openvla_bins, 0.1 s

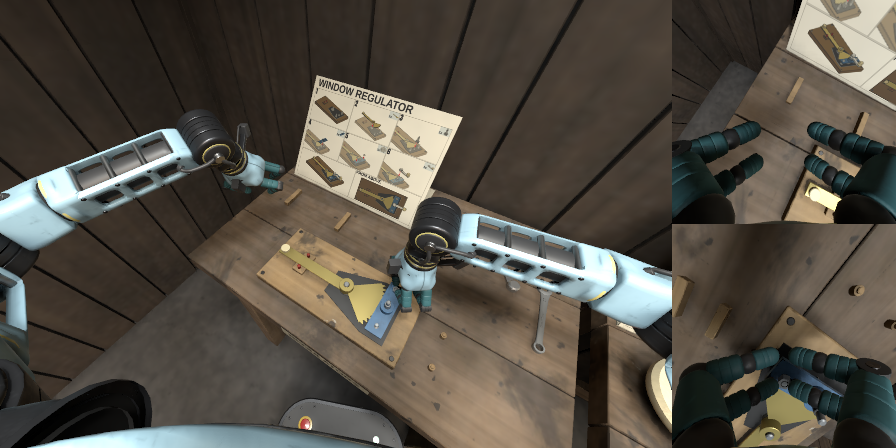R 148 143 555, 0 63 77, 6 77 -63, 7, tips 19 -12 109, 19 12 109, -19 12 110, -19 -13 113. L -179 -95 625, 12 18 98, 99 3 -13, 40, tips 19 28 112, 19 -28 112, -19 -28 112, -19 28 112. Base. Camera 1369, 0 -63 -77

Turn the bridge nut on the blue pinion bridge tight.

126 126 129 127 100 94 17 128 128 128 128 128 128 128 128 128 128 129 127 128 128 128 128 128 128 91 128 128 128 128 128 128 128 128 128 128 128 128 128 128 128
